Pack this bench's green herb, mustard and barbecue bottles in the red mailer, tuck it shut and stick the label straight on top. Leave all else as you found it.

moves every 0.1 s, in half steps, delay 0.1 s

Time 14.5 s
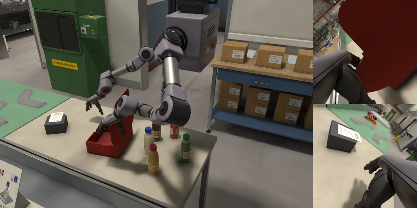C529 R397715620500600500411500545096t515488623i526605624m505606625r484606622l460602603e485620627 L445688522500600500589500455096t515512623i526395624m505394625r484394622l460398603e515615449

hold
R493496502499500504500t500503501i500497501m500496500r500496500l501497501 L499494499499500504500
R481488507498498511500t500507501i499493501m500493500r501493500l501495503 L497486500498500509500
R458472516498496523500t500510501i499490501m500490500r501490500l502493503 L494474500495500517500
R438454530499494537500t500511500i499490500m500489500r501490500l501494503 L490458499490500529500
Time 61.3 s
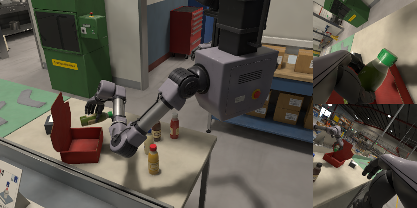C529 R566638647458589486411456491060t515509624i524584625m505584625r486584622l464585610e640656604 L415683547470593477536489407046t516483624i523423625m505421625r487424622l467428609e466662464

L429572530516538503500
L446554524516526503500
L465534514512516505500
L483514506507508504500
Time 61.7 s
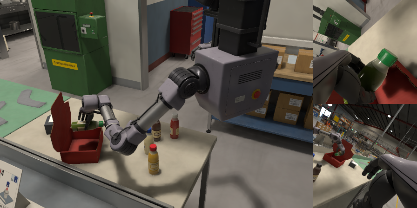C529 R566638647458589486411456491060t515509624i524584625m505584625r486584622l464585610e640656604 L400699554466594494508497400046t516483624i523423625m505421625r487424622l467428609e465663468

L496504502
hold
hold
hold
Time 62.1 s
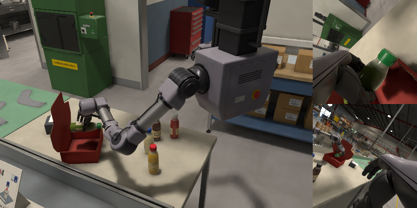C529 R566638647457589486411456491060t515509624i524584625m505584625r486584622l464585610e640656604 L398701555464593498505500400046t516483624i523423625m505421625r487424622l467428609e465663468

hold
hold
L500496503
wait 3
L490516502
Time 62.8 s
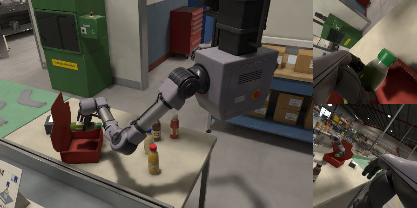C529 R566638647457589486411456491060t515509624i524584625m505584625r486584622l464585610e640656604 L399700555464593498505500400046t516483624i523423625m505421625r487424622l467428609e465663469

L480538504
L475560504
L475576504
L485582502
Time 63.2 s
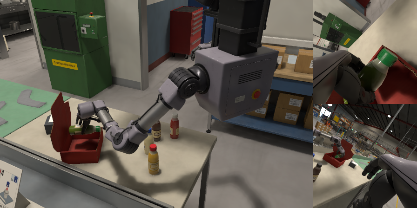C529 R566638647458589486411456491060t515509624i524584625m505584625r486584622l464585610e640656604 L395708555464593498505500400046t516483624i523423625m505421625r487424622l467428609e467666474

L496576502
L500562500
L500550500
L500534500
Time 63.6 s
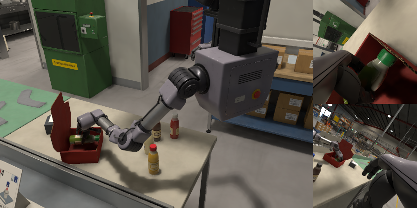C529 R566638647458589486411456491060t515509624i524584625m505584625r486584622l464585610e640656604 L393723556465593498505500400046t516483624i523423625m505421625r487424622l467428609e471670481

L500522500
L500510500
hold
Lt502465489i499520496m500511498
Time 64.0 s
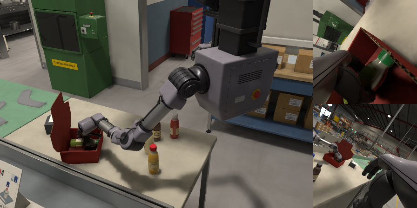C529 R566638647457589486411456491060t515509624i524584625m505584625r486584622l464585610e640656604 L393731556464593498505500400046t516483624i523423625m505421625r487424622l467428609e472671483

hold
L500500500t501473493i499515497m500509498r500503500
Lt500491499i500505500m500503500r500501500
L500498500t500501500i500499500m500500499r500500499
L499496499m500499500r500499500l500499500
L499496499t501500500i500499500l500498500
Lt500500499m500499500r500499500
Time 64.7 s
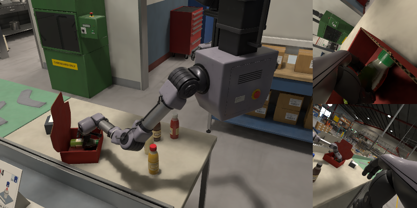C529 R566638647457589486411456491060t515509624i524584625m505584625r486584622l464585610e640656604 L393730556464593498505500400050t515486624i523421626m505420625r487423621l467428609e472671483

Lt500502500i500498500m500497500r500497500l499496500
Lt499507500i501494500m500494500r499494500l498493500
Lm500495500l498491500
L500498500t499502500i500498500m500498500r500498500l499494500
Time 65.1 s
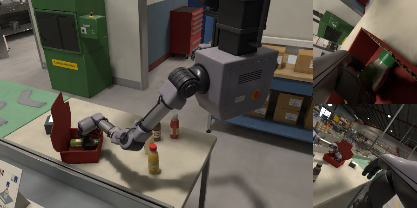C529 R566638647457589486411456491060t515509624i524584625m505584625r486584622l464585610e640656604 L393730556464593498505500400055t516488624i524419626m505417625r486420622l466423610e472671483

L500490500t500502500i500497500m500497500r500497500l499494500
L500480500t500504500i501494500m500494500r499494500l499496500
L500460500t500508500i501491500m500491500r499490500l499494499
L500442500t500508500i501492500m500492500r499491500l499495499
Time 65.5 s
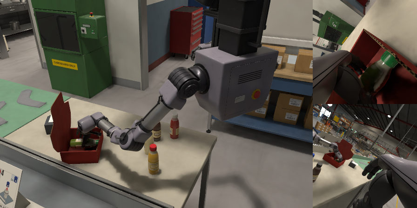C529 R566638647457589486411456491060t515509624i524584625m505584625r486584622l464585610e640656604 L393728556464593498505500400065t515493624i524413626m505412625r486415622l464414610e471670482

L501424499500500497500i500496500m500496500l499495499
L510418495500502494500m500499500l499496499
L531424487495506485500
L556442477491510471500
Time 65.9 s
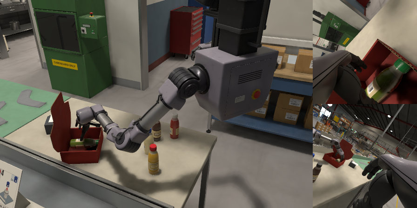C529 R566638647457589486411456491060t515509624i524584625m505584625r486584622l464585610e640656604 L394712555465594498505500400080t515500624i525406626m505405625r485406622l463409608e467666476

L579456469489514458500
L594472461486516450500
L599486460486518447500
L597494458486518447500
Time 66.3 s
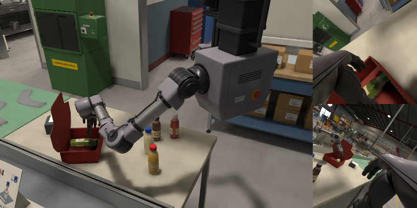C529 R565638647457589486411456491060t515509624i524584625m505584625r486584622l464585610e640656604 L411703549491599492494491401080t515501624i525406626m505405625r485406622l462407608e461657465

L595500454485516446500
L592506449485516446500
L588512445486514444500
L588516442486512444500
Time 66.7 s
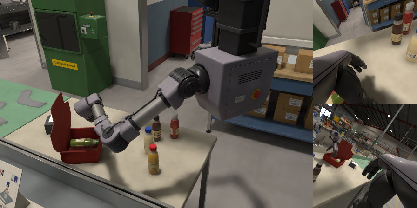C529 R566638647457589486411456491060t515509624i524584625m505584625r486584622l464585610e640656604 L432702538526594479477485404080t515501624i525406626m505405625r485406622l462407608e458651459

L589518440486512444500
L589518440486510444500
L592520443487508443500
L595522449492508444500
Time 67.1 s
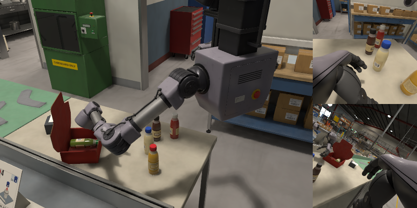C529 R566638647457589486411456491060t515509624i524584625m505584625r486584622l464585610e640656604 L453705524558574466463487408080t515501624i525406626m505405625r485406622l462407608e460651455

L595522454492506447500
L593520460492504449500
L569516474494502462500
L543510485496500475500
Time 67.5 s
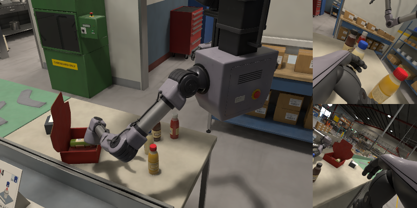C529 R566638647457589486411456491060t515509624i524584625m505584625r486584622l464585610e640656604 L473708513579544458455497411080t515501624i525406626m505405625r485406622l462407608e468659453

L521504495
L507502498
hold
hold
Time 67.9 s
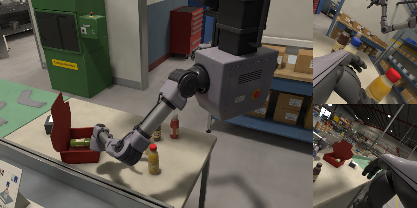C529 R566638647457589486411456491060t515509624i524584625m505584625r486584622l464585610e640656604 L479709511584534457455500411080t515501624i525406626m505405625r485406622l462407608e471662452

L510506495t500498500m500502500r500502500
L519514491t500495500i500503500m500505500r500505500l501502501
L535526483t500495500
L544532478t500495500i500503500m500505500r500505500l501503501
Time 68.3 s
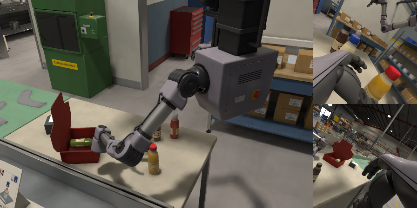C529 R566638647457589486411456491060t515509624i524584625m505584625r486584622l464585610e640656604 L482711510584535457455500411075t515498624i525407626m505408625r485409622l462408608e472662451

L547530478t500495500i500503500m500505500r500505500l501504501
L542522481t500495500i500503500m500505500r500505500
L533514484t500495500i500503500m500505500r500505500l501505501
L528508487t500496500i500503500m500505500r500505500l501506500
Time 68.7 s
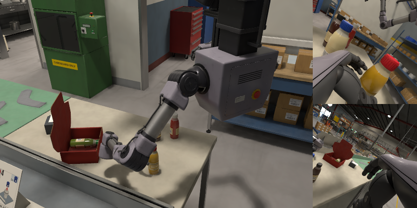C529 R566638647457589486411456491060t515509624i524584625m505584625r486584622l464585610e640656604 L492717505584534457455500411065t515492624i524411626m505414625r486415622l463412609e477664446

L517504491t500496500i500503500m500505500r500505500
L507502495t500496500i500503500m500505500r500505500l501504500
Lt500496500i500503500m500505500r500505500l501505500
Lt500496500i500504500m500505500r500505500l501505500
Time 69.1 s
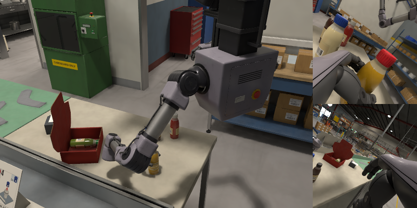C529 R566638647457589486411456491060t515509624i524584625m505584625r486584622l464585610e640656604 L495718503584534457455500411056t515487624i524414626m505420625r486420622l465419609e479663444

Lt500496500m500505500r500499500l501504500
Lt500501500i500504500m500501500r500498500l501505500
Li500504500l501505500
Li500504500
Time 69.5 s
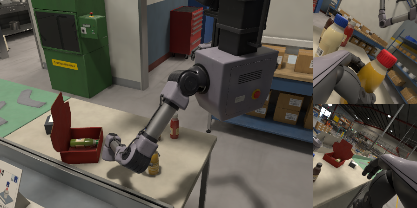C529 R566638647457589486411456491060t515509624i524584625m505584625r486584622l464585610e640656604 L495718504584534457455500411051t515486624i524419626m505422626r486420622l466425609e479663444

Li500505500l501505500
Li500505500l501505500
Li499506500l501505500
Lt500499500i500502500l500498500
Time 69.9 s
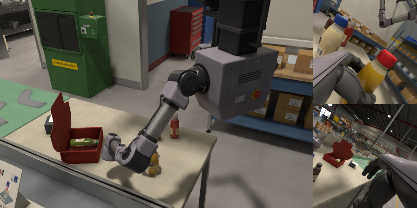C529 R566638647457589486411456491060t515509624i524584625m505584625r486584622l464585610e640656604 L495718504584534457455500411049t515487624i523424626m505422626r486420622l467431609e479663444

Lt501485498i499507498m500504499r500502500
Lt502472495i499513497m500508498r500504499
Lt503463490i499519495m500510497r500505499
L499494501t503466490m500510497r500505499
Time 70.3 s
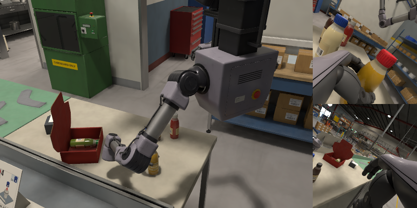C529 R566638647457589486411456491060t515509624i524584625m505584625r486584622l464585610e640656604 L495718503584534457455500411044t515483624i523425625m505423625r486422621l467429609e479663444

L499484501t503465490i498521495m500513497l500502500
L497466503t503466490
L489448506500500506500
L463442517501502520500t504466490
